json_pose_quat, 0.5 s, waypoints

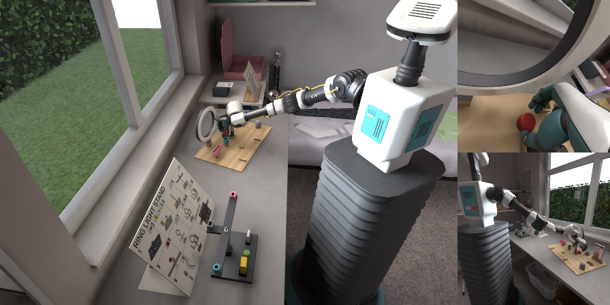R 269 -780 43, 0 0 -100, 14 -99 0, 40, tips 15 19 125, 23 75 126, 6 74 126, -10 40 66, -21 39 59. Base. Camera 796 507 1002, -31 -72 -63, -90 42 -4
{"arm": {"position": [0.269, -0.780, 0.043], "rotation": [0.002, -0.998, -0.070, 0.001], "gripper": 0.040, "thumb": [0.015, 0.019, 0.125], "index": [0.023, 0.075, 0.126], "middle": [0.006, 0.074, 0.126], "ring": [-0.010, 0.040, 0.066], "little": [-0.021, 0.039, 0.059]}, "base": [0.000, 0.000, 0.000]}

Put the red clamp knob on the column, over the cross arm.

{"arm": {"position": [0.269, -0.781, 0.030], "rotation": [0.000, -0.998, -0.070, 0.001], "thumb": [0.015, 0.020, 0.125], "index": [0.023, 0.074, 0.126]}}
